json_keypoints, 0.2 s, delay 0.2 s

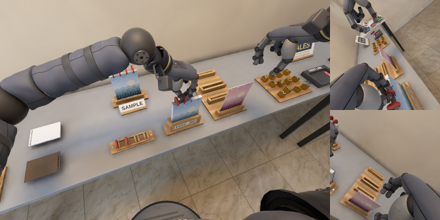R 429 -370 272, 1 0 -100, 99 16 0, 40, tips 15 19 125, 24 75 126, 6 74 125, -10 40 66, -21 39 60. L 441 -142 183, 1 -8 -100, -18 98 -8, 0, tips 15 -40 124, 24 -54 125, 7 -54 125, -10 -43 56, -22 -42 51. Base. Camera 123 -15 555, 59 -12 -80, -20 -98 0
{"right": {"points": [428.2, -369.6, 391.7, 399.3, -374.7, 271.5, 458.4, -365.0, 271.8], "thumb": [14.8, 19.4, 124.6], "index": [23.9, 74.6, 125.8], "middle": [6.3, 74.1, 125.2], "ring": [-9.9, 40.2, 66.2], "little": [-21.1, 38.7, 59.8]}, "left": {"points": [439.6, -132.0, 303.0, 439.6, -132.1, 182.6, 443.3, -151.7, 184.3], "thumb": [15.2, -39.7, 123.5], "index": [23.6, -53.6, 125.3], "middle": [7.1, -54.1, 124.6], "ring": [-10.4, -43.1, 55.5], "little": [-22.0, -41.7, 50.8]}, "base": [0.0, 0.0, 0.000]}

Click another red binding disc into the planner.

{"right": {"points": [428.1, -369.7, 391.7, 399.3, -374.8, 271.5, 458.3, -365.1, 271.8], "thumb": [14.9, 19.5, 124.7], "index": [23.9, 74.7, 125.8], "middle": [6.3, 74.3, 125.6], "ring": [-9.9, 40.2, 65.9], "little": [-20.8, 38.6, 59.9]}, "left": {"points": [439.4, -131.8, 289.2, 439.3, -131.9, 168.8, 443.0, -151.5, 170.4], "thumb": [18.1, -62.8, 112.9], "index": [20.7, -41.0, 119.9], "middle": [4.9, -43.3, 118.7], "ring": [-10.6, -43.5, 55.3], "little": [-21.5, -41.7, 50.7]}, "base": [0.1, 0.0, 0.000]}
